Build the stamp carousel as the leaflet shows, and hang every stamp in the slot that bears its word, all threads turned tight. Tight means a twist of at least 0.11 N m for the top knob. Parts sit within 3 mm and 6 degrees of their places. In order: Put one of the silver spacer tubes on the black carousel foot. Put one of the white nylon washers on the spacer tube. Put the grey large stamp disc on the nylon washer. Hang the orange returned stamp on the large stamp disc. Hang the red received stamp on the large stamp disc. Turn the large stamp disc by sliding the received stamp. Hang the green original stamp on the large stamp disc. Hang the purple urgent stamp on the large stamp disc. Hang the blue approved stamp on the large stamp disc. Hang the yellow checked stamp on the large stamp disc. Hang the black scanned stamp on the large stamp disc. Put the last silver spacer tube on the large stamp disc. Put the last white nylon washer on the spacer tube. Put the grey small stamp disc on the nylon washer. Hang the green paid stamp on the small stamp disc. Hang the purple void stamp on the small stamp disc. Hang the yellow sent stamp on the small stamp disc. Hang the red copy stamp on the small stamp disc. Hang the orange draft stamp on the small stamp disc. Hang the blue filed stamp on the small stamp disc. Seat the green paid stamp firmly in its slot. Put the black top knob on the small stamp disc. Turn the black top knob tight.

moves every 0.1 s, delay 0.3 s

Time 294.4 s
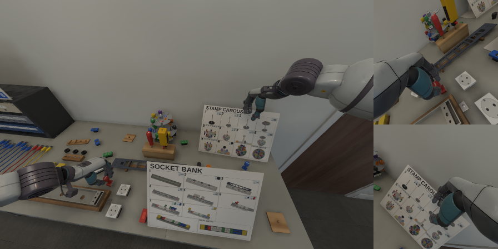C542 R581590378500600500490500600035t521530653i534586655m509586655e665527269 L403645319500600500475500403016t522461653i534425655m508424654e331540212 E500542

L518455520500511500500t500491498m500504499
L518455520500512500500t500490497i499504498m500505498
L518457519499512500500
L519455519500512500500i499505498
L520456521500512500500
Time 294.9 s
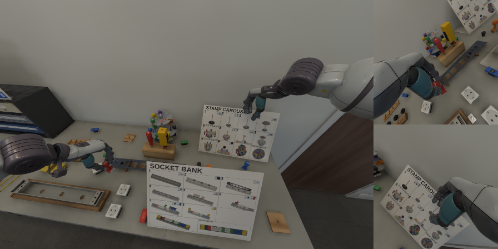C542 R581590378500600500490500600035t521530653i534586655m509586655e665527269 L411620328500600501459501409016t521461653i534425655m508423655e331540217 E500542

L522459523500512500500
L525464526499512500500
L529471531499512500500e508499550
L532480534500513500500e512498554
L535488537500513500500e516499557
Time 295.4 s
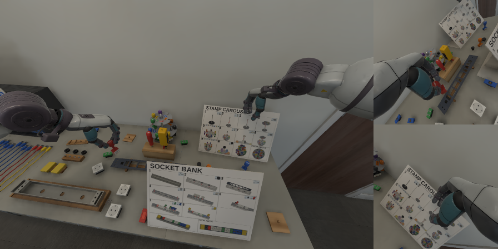C542 R581590378500600500490500600035t521530653i534586655m509586655e665527269 L422597340500600501439500421016t521461653i534425654m509424654e332541236 E500542

L536495537500512500500e519501556
L536498537501511500500e523502555
L536500537501511500500e525503552
L536501538501511500500e528503551
L536502538501512500500e530504549
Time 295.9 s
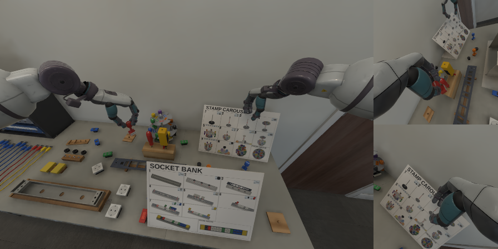C542 R581590378500600500490500600035t521530653i534586655m509586655e665527269 L440589359500600500422500437016t521461653i534425654m509424654e341540266 E500542

L536508536500513500500e532506547
L531518532500513500500
L523531525501514500500
L514542515501514500500
L505546506501512500500e512522510
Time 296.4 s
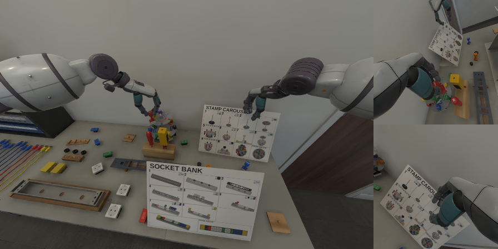C542 R581589377500600500490500600035t521530653i534586655m509586655e665526269 L459591380500600500409500458016t521460653i534425654m509424654e358543293 E500542

L500541501501509499500e506517503
L499531499501506499500
L500520499500504500500
hold
hold
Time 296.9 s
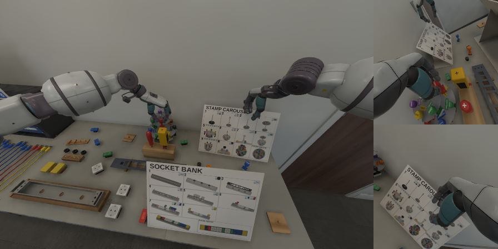C542 R581589378500600500490500600035t521530653i534586655m509586655e665526269 L464613386501600500402501478016t521461653i534425654m509424654e365554299 E500542

hold
hold
L498500504501503499500
L497501509502505499500
L497501511501503499500
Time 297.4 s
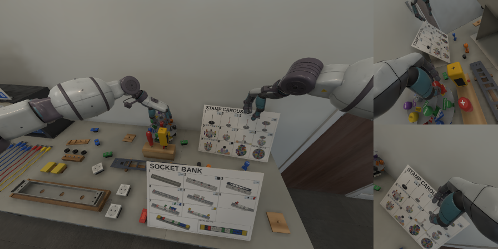C542 R581590378500600500490500600035t521530653i534586655m509586655e665527269 L464616386500600500402500481016t521461653i534425654m509424654e365555300 E500542

L497501513
L497501514500501500500
L497502513
L498505509
L499507504
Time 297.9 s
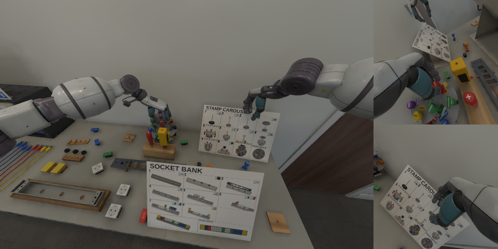C542 R581590378500600500490500600035t521530653i534586655m509586655e665527269 L463617391502600502401502486016t521461653i534425654m509424654e368557302 E500542

L499505501t500493498i499504499
Lt499494499m500504499
Lt500493498
Lt500492498i499505499
Lt500491498
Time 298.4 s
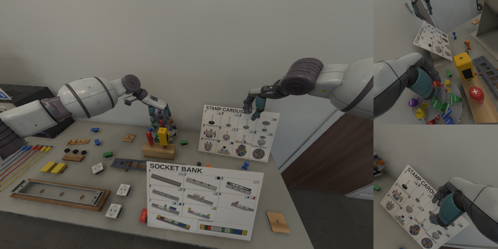C542 R581590378500600500490500600035t521530653i534586655m509586655e665527269 L462618394502600502401502486016t522461653i534425654m509424654e369559304 E500542

Lm500505498
R499501500t500501500i500498500m500499500 Lt500494499i499504499m500504499
R496504498500504500500t500504499i500497499m500498499 Lt500498500i500501500m500501500
R491508494500509500500t500501500i500498500m500499500 Lt500500499i500499500m500499500
R486513490500513499500 Lt500501500
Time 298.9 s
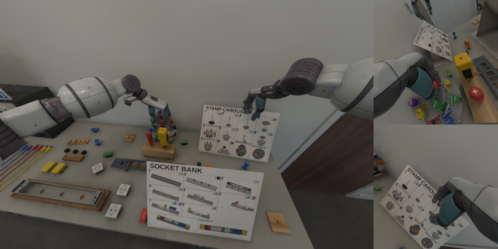C542 R581590378500600500490500600035t521530653i534586655m509586655e665527269 L462618394502600502401502486016t522460653i534425655m509424655e369558304 E500542

R482517487500516499500 Li500499500m500499500
R481518485500517500500 Lt500501500m500498500
R481518484500518500500 Lt500503500i500497500m500496500
R481518484500518499500e484497527 Lt500507500i499492500m500493500
R480518484499518499500 L501498500t500508500i499491499m500493500
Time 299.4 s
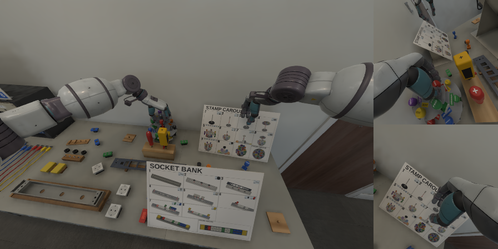C542 R575596373500600500512500599033t521531653i534584655m509585655e662528275 L462619394502600502401502486019t522463653i534422655m509423655e369559303 E500542

R480519484499518499500 L501490500t500505500i500494500
R480519485499518499500 L501480499500499500500e497489500
R480518485499518499500 L493474497500496500500e490485494
R481518484499518499500 L482476494499492500500i500501500e483486486
R480518483499518499500 L471482492499487500500e475489476
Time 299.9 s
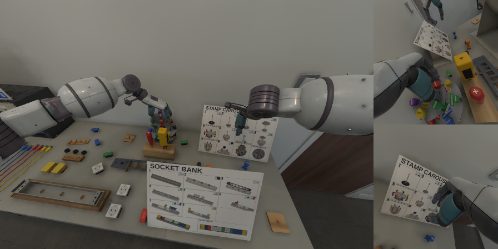C542 R565606364499600501545500589033t521531653i534584655m509585655e653528290 L462616394502600502401502486035t521470653i533414655m509414655e369556303 E500542

R480518484499518499500 L462487490500483500500e470489469
R480519484499518499500 L459491489500482500500e469490465
R480519484499518499500e470510530 L459490489499482499500e472490465
R480519484499518499500e465501531 L460491490499481499500
R481519485499518499500e463491530 L460490490500481500500
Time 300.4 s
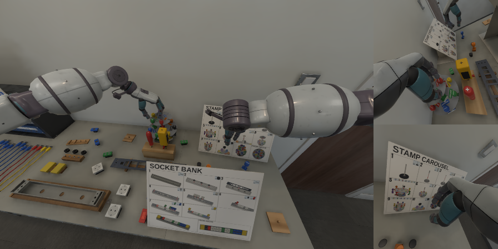C542 R554616355499600501573500569033t521531653i534584655m509585655e640533306 L448605390501600502407501464036t521470653i534414655m509414655e356549290 E500542

R480518484499518499500e461487529 L459491489500482500500
R480517484499519499500e460488527 L459490489500482500500
R480518484498519499500e462494524 L459491489499482500500
R481518485498518500500e465496520 L460490490499482501500
R482518485499517500500e469504517 L460491490499482501500
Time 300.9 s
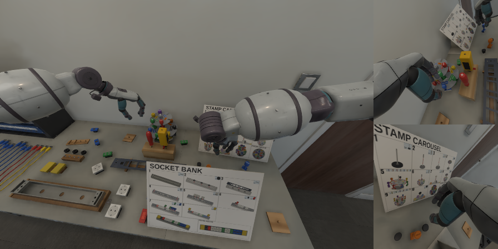C542 R544626346500600501592500540033t521531653i534584655m509585655e620530321 L426600383501600501425502434036t521470653i534414655m509414655e343544270 E500542

R483516486499516499500e475513514 L460491490500482500500
R487513489499513500500e483515509 L461491490500482500500
R490509493499510500500 L463490491500483501500
R495505496 L472492493499487501500
L480495495499491500500
